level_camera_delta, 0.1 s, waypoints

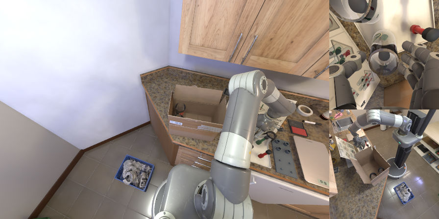R 625 802 404, 0 100 0, -74 0 -68, 80, tips 0 -53 176, 30 47 178, 0 50 178, -30 46 178. Base. Camera 1848, 0 81 59, 100 0 0

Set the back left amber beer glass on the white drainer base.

R500481500500500500497t500503500i500502500m500499500r500503500 B500500499
